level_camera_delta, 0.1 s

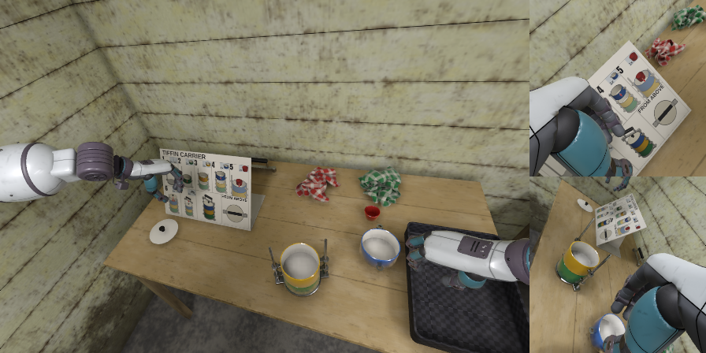R 271 558 232, 7 98 16, -72 -7 69, 34, tips 21 31 153, 30 85 155, 6 85 155. L -413 587 567, 0 100 0, -62 0 -78, 34, tips 21 -31 153, 30 -85 155, 6 -85 154. Base. Camera 858, -11 70 71, 99 15 0

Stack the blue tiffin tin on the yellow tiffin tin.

R506534527499500506500t500500500i500500500m500500500 L500500500500500500501t500500500i500501500m500500500 B500500500
